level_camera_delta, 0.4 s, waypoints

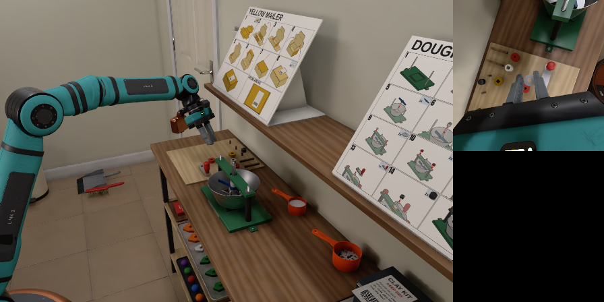R -75 595 1275, 41 86 -30, -61 1 -80, 22. Base. Camera 722, -1 45 89, 100 2 0

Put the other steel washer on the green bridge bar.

R515467410500500500496 B500500500
